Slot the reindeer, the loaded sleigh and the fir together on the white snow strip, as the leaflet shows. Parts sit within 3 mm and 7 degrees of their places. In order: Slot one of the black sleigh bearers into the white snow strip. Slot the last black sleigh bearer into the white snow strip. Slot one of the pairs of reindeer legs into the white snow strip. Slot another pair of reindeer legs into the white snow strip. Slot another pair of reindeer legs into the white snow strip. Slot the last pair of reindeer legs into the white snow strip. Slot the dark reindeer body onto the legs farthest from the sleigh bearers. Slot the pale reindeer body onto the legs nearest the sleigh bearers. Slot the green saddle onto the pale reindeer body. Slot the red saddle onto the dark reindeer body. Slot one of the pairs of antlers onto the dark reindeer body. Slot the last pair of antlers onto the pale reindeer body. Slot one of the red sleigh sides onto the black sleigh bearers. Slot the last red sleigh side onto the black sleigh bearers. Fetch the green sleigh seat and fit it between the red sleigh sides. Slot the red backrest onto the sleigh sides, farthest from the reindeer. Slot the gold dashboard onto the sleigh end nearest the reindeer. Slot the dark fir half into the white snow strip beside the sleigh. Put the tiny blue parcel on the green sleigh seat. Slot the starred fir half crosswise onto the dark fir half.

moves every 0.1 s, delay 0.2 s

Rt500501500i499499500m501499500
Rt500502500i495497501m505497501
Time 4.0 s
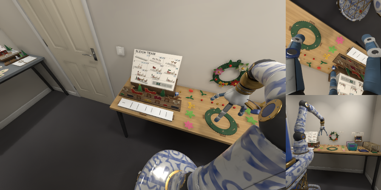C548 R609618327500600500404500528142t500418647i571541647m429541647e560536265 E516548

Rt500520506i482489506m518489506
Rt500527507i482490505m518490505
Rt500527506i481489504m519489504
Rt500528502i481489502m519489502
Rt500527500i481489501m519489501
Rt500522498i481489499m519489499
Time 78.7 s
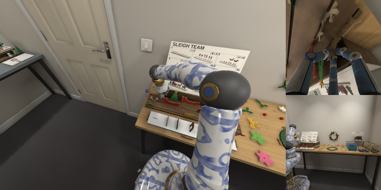C548 R539639376531592525523467591007t500489647i510506647m490506647e549547293 E516548

R500499500t500505498i496497497m503497497
R500495500t500508497i492495494m507495495
R500490499t500510496i489493492m511494493
R500481497
R501475493499501500500
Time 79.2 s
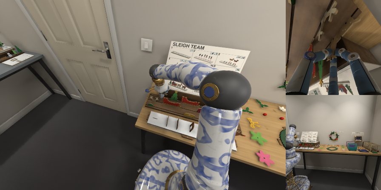C548 R539637376531592525523467591002t500489646i506504647m493504646e549546293 E516548

R505470483497501501500
R511468473496501501500m509494494
R520469462495501502500
R527473455493502502500
R534477451491502503500
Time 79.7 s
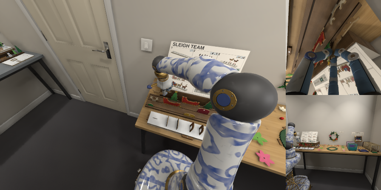C548 R542623367530593522525470592001t500489647i506504646m494504646e550541283 E516548

R537483452490502503500
R540487451490502503500
R541491451490502503500
R542494451490503503500
R541497453491503503500
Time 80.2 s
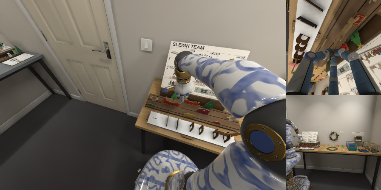C548 R560613342525597507529485595001t500489647i506504646m494504646e548534260 E516548

R539499456492502502500
R537502459493502502500
R532505465494501501500
R527508471495501501500
R520510478496501500500
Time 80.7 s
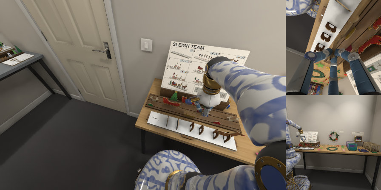C548 R580613319520598494532499595001t500489647i506504646m494504646e544533248 E516548

R514512485497501500500
R508512492
R503509497499500500500
R501505499
hold
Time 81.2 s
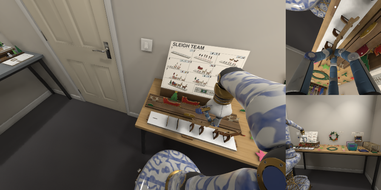C548 R588618310519598489533504594001t500489647i506504646m494504646e544533246 E516548

hold
hold
R500500500503500498500
R501500499505499497500
R500500499503499496500
R500500500500500496500
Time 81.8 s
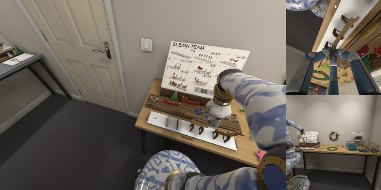C548 R588619310520598490533503594001t500489647i506504646m494504646e543533246 E516548

R498502501499500496500
R497504501499500496500
R498506501499500497500
R499507500
R499507500
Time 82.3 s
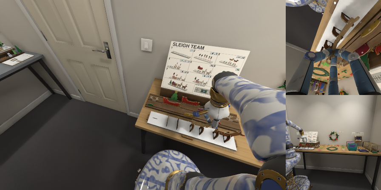C548 R588620310527596492532499595001t500489647i506504646m494504646e542533244 E516548

R499505500500500499500
R498503501
R497501501500500499500
R499501501500500501500
R501502500501500503500
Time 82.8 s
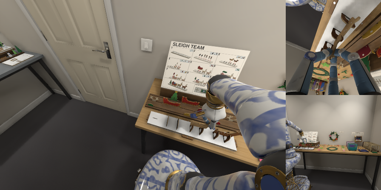C548 R587623310529595491533499595001t500489647i506504646m494504646e542533245 E516548

R504504499502500505500
R504505498502500507500
R504505499502500506500
R503505499502500504500
R501505499
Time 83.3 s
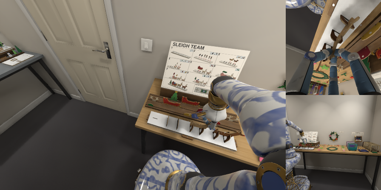C548 R587625310523597493533499595001t500489647i506504646m494504646e543533246 E516548

R500504500
hold
R500501500
hold
hold
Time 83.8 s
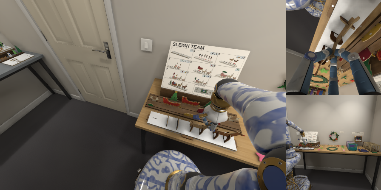C548 R588627310519598495533498594001t500489647i506504646m494504646e544533246 E516548

Rt500507496i493495495m507495495
R500501500t500502499i497498499m502498499
Rt500499500i501500500m499500500
Rt500499500i501501500m499501500
R500500500t500498500i502501500m499501500
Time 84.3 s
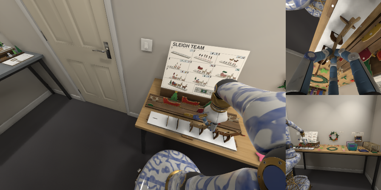C548 R588627310519598495533498594002t500489647i506504646m493504646e544533246 E516548

Rt500498500i502501500m498501500
R500499500t500495500i506503500m495503500
R500498500m495503500
R500494500t500499500
R500489500m497501500
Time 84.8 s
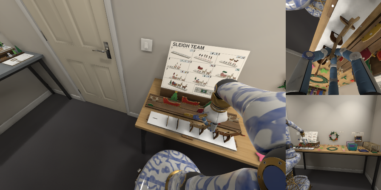C548 R588627310519598495533498595010t500484647i510507646m490506646e544533246 E516548

R500481500
R497475502i501500500
R483476511500500501500
R468483522500500502500
R457490530500500503500
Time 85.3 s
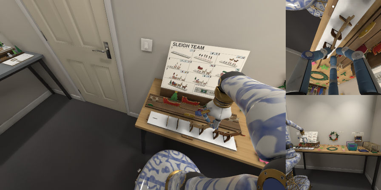C548 R587618311519598495533498594015t500484647i513508646m486508646e542533244 E516548

R451494534501500504500
R447497536501500505500
R446500537501500505500
R446502537502500505500
R445504537502500506500
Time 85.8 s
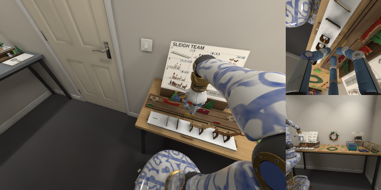C548 R563614327514599496533499594016t500484647i514508646m486508646e545533250 E516548

R446507536502500506500
R446509537502500506500
R447513536502500505500e508512544
R449517534502500505500
R455524531502500505500
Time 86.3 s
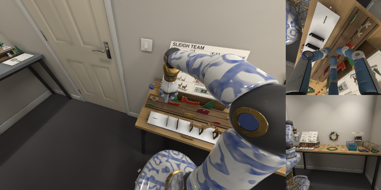C548 R534617346506600498533500594016t500484647i514508646m486508646e550536269 E516548

R464531525
R478537515501500502500
R492538506
R499535501
R501528500501500501500
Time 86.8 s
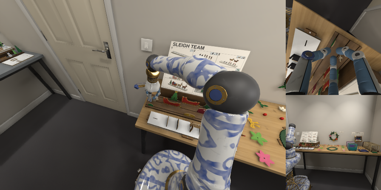C548 R516632359501600499533501594016t500484647i514508646m486508646e550544289 E516548

R500520500
R501512500
R500506500
hold
R500500500
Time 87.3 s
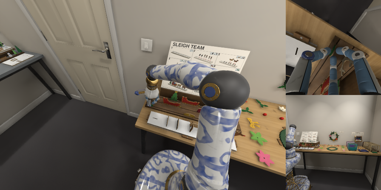C548 R516644359500600499533500594016t500484647i514508646m486508646e550547293 E516548

hold
Rt500503499i498499500m501499500
R501500500t500506499i496498500m503498500
R502501500t500505500
Rt500504500i496497500m504498500
Rt500500501i496497500m504498500
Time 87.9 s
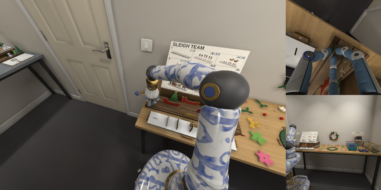C548 R516644359500600500533500594010t500488646i512507647m488507646e550547293 E516548

Ri499499500m499500500
Rt500504498i496497497m503498498
Rt500508496i493495495m506496496
R500499500t500510495i491494494m510494494
R500495500m508494495
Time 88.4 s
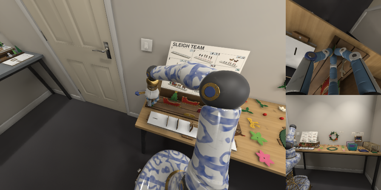C548 R517644359500600500533500594005t500490647i509505646m490506646e550547293 E516548

R501489499
R503481498500502500500
R507475495500505500500i494493496m505494497
R517474487500512500500
R527477480500518501500
